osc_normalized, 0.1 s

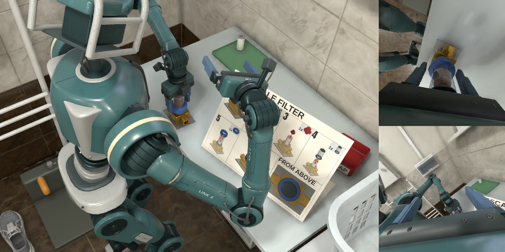R 324 -160 448, 21 97 -12, 91 -24 -33, 110. L 319 98 69, 1 -1 -100, 98 19 1, 72. Base. Camera -161 -798 1134, 33 56 -76, 87 -50 0

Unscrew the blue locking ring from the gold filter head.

[0.000, 0.000, 0.000, 0.000, 0.000, 0.000, -1.00, 0.000, 0.000, 0.000, 0.000, 0.000, 0.000, 0.10, 0.000, 0.000, 0.000]
